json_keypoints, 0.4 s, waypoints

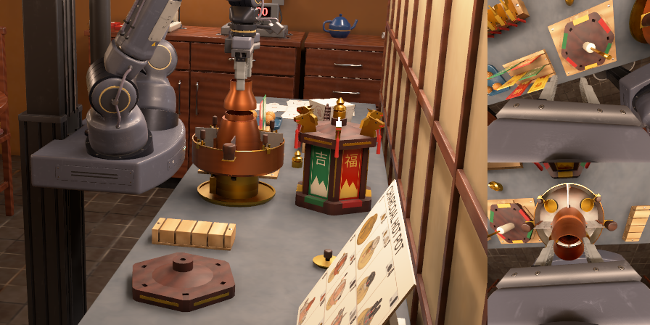R 327 44 301, 0 0 -100, 4 -100 0, 55. L 285 410 261, 0 0 -100, -41 -91 0, 44. Base. Camera 560 -1842 651, -11 95 -28, 99 13 4
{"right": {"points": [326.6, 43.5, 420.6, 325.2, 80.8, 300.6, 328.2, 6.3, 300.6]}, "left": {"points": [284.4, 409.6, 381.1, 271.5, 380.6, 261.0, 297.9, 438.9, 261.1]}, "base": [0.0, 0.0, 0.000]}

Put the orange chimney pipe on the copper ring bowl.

{"right": {"points": [325.3, 44.9, 416.8, 324.4, 78.9, 296.7, 326.5, 10.2, 296.9]}, "left": {"points": [284.2, 409.6, 381.3, 270.8, 380.0, 261.4, 297.8, 438.0, 261.2]}, "base": [0.0, -0.1, 0.000]}
